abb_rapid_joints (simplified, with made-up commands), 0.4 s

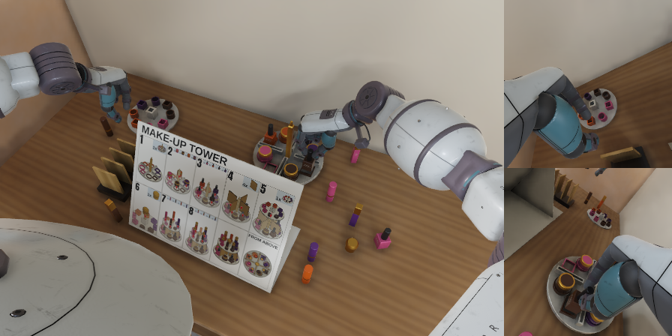R joints 108 32 -100 75 124 -50 -60, 801 -33 103, -1 6 -100, 5 100 6, 0, tips 22 45 152, 24 75 154, 9 56 78. L joints 136 81 -121 117 59 -56 56, 660 462 198, -1 0 -100, -99 -17 0, 14, tips 21 -34 153, 23 -82 155, 8 -54 93. Torso joints 470. Base. Camera 134 -163 923, 54 25 -80, 40 -91 -1
T_ROB_R: MoveAbsJ [108.4,31.9,-100.3,75.4,124.3,-50.4,-59.6], v10, fine, tool0;
T_ROB_R: g_MoveTo 0.0;
T_ROB_R: Set_thumb [21.6,45.3,152.4];
T_ROB_R: Set_index [23.8,75.4,154.0];
T_ROB_R: Set_middle [8.6,55.7,78.3];
T_ROB_L: MoveAbsJ [136.1,81.4,-121.0,116.7,58.5,-56.3,55.9], v10, fine, tool0;
T_ROB_L: g_MoveTo 13.8;
T_ROB_L: Set_thumb [21.3,-34.0,152.9];
T_ROB_L: Set_index [23.2,-82.4,154.9];
T_ROB_L: Set_middle [8.5,-54.1,92.6];
Set_torso [470.0];
Set_base [0.0,0.0,0.0];

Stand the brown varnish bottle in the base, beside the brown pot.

T_ROB_R: MoveAbsJ [107.1,31.3,-99.4,73.8,124.5,-51.6,-62.0], v30, fine, tool0;
T_ROB_R: Set_thumb [23.6,60.6,147.2];
T_ROB_R: Set_index [26.9,60.8,149.3];
T_ROB_R: Set_middle [8.6,55.7,78.1];
T_ROB_L: g_MoveTo 14.0;
T_ROB_L: Set_thumb [21.5,-34.3,152.9];
T_ROB_L: Set_index [23.0,-82.8,154.9];
T_ROB_L: Set_middle [8.4,-54.1,92.8];
